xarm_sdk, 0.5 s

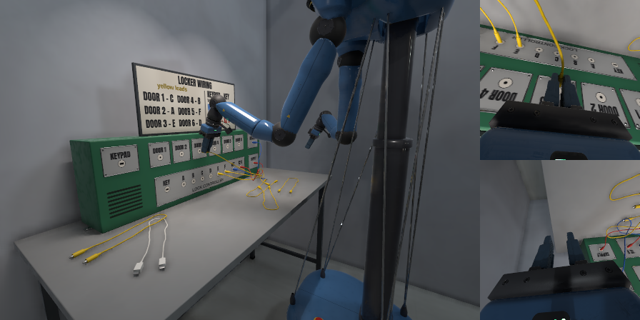R 354 -451 986, 47 7 -88, -14 99 0, 29. L 600 280 1034, 39 1 -92, -1 100 0, 11. Base. Camera -133 1027 1157, 57 -80 -17, -82 -58 -2
right.set_servo_cartesian([353.7, -450.8, 986.4, 179.7, 28.2, -172.0])
right.set_gripper_position(259)
left.set_servo_cartesian([599.5, 280.2, 1034.5, 179.9, 22.8, -179.4])
left.set_gripper_position(95)
base.move(0.0, 0.0, 0.0)

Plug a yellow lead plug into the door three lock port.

right.set_servo_cartesian([353.5, -451.0, 986.3, 179.7, 28.2, -172.0])
left.set_servo_cartesian([604.8, 280.0, 1035.1, 179.8, 23.1, -179.5])
left.set_gripper_position(0)
base.move(0.1, 0.0, 0.0)
